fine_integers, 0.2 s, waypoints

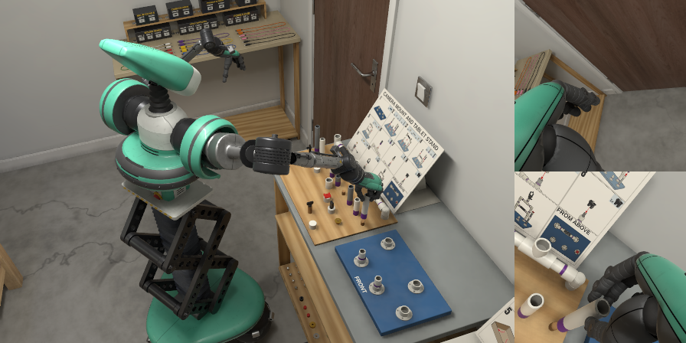R 354 -584 150, 1 0 -100, 82 -57 0, 13, tips 16 33 124, 24 61 125, 6 60 125, -10 40 61, -21 39 55. L 533 156 307, 0 0 -100, -100 0 0, 96, tips 15 12 123, 21 -106 124, 4 -106 125, -13 -107 122, -28 -104 102. Base. Camera -707 -1075 1298, 55 51 -66, 63 -77 -7
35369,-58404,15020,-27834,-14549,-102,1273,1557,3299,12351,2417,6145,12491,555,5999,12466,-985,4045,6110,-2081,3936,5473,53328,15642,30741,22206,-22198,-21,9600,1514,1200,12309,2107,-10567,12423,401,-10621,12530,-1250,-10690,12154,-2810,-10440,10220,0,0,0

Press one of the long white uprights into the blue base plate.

33791,-61183,18586,-27810,-14559,-113,0,1569,4658,11945,2258,5263,12192,545,5318,12161,-990,4053,5887,-2070,3933,5325,53300,15659,30750,22203,-22198,-8,9600,1514,1200,12309,2107,-10567,12423,401,-10621,12529,-1250,-10690,12154,-2810,-10440,10220,-2,5,0
